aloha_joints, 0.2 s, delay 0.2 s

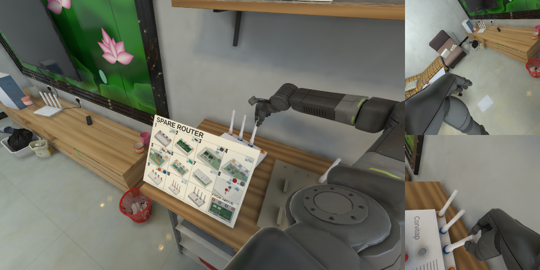R joints 61 100 -74 95 66 -45 47, 375 -649 181, 3 -1 -100, 80 -60 3, 1, tips 16 35 124, 17 58 125, 6 45 63, -10 43 56, -22 41 51. L joints 55 111 -19 125 101 -81 36, 295 417 426, 0 0 -100, -98 -17 0, 96, tips 15 12 123, 21 -106 124, 4 -106 125, -13 -107 122, -28 -104 102. Torso joints 319. Base. Head -39 40. Camera 65 -55 639, 58 -48 -66, -63 -77 1
[0.959, 1.939, -0.326, 2.179, 1.765, -1.412, 0.623, 1.00, 0.015, 0.012, 0.123, 0.021, -0.106, 0.124, 0.004, -0.106, 0.125, -0.013, -0.107, 0.122, -0.028, -0.104, 0.102, 1.069, 1.743, -1.288, 1.650, 1.157, -0.788, 0.813, 0.01, 0.016, 0.035, 0.124, 0.017, 0.058, 0.125, 0.006, 0.045, 0.063, -0.010, 0.043, 0.056, -0.022, 0.041, 0.051, 0.319, 0.000, 0.000, 0.000, -0.686, 0.700]

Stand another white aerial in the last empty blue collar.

[0.959, 1.939, -0.326, 2.179, 1.765, -1.412, 0.623, 1.00, 0.015, 0.012, 0.123, 0.021, -0.106, 0.124, 0.004, -0.106, 0.125, -0.013, -0.107, 0.122, -0.028, -0.104, 0.102, 1.069, 1.743, -1.287, 1.650, 1.158, -0.788, 0.812, 0.05, 0.016, 0.031, 0.124, 0.016, 0.061, 0.125, 0.006, 0.045, 0.065, -0.010, 0.043, 0.057, -0.022, 0.041, 0.053, 0.319, 0.000, 0.000, 0.000, -0.686, 0.700]
